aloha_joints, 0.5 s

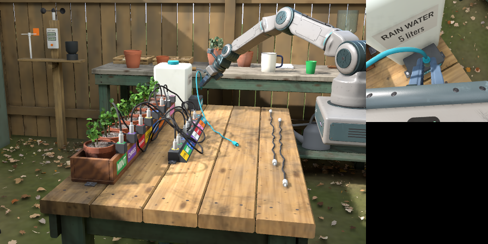R joints 54 68 20 56 5 18 -34, 678 -543 127, 63 -28 -73, -40 -92 0, 12. Torso joints 600. Base. Camera 325 1576 487, 20 -95 -25, -98 -21 1
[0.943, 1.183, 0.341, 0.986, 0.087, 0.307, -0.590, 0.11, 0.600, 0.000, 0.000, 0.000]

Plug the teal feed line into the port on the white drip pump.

[0.904, 1.251, 0.324, 0.910, 0.091, 0.279, -0.566, 0.00, 0.601, 0.000, 0.000, 0.000]
